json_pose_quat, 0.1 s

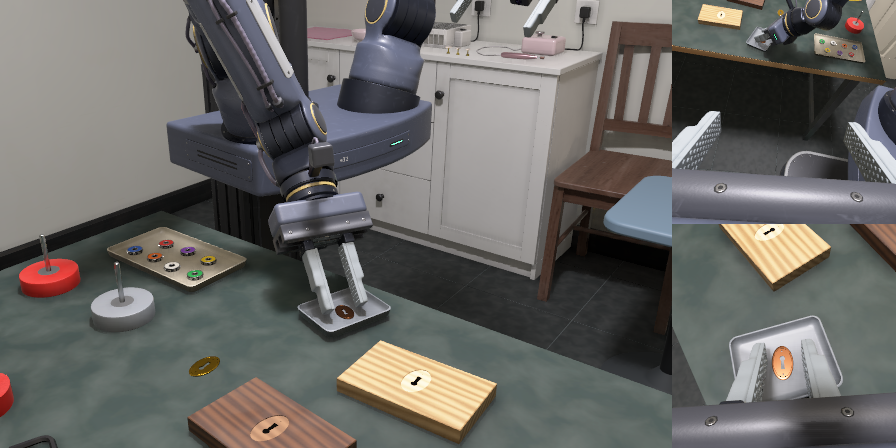R 464 -383 24, 65 -27 -71, -39 -92 0, 30. L 371 38 291, 2 -79 -62, -99 -11 11, 110. Camera 928 -867 407, -64 66 -40, 72 70 -1
{"right": {"position": [0.464, -0.383, 0.024], "rotation": [0.076, 0.906, -0.183, 0.375], "gripper": 0.030}, "left": {"position": [0.371, 0.038, 0.291], "rotation": [0.326, 0.684, -0.584, 0.292], "gripper": 0.110}}

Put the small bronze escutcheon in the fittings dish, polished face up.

{"right": {"position": [0.462, -0.392, 0.042], "rotation": [0.082, 0.905, -0.203, 0.364]}, "left": {"rotation": [0.325, 0.684, -0.584, 0.292]}}
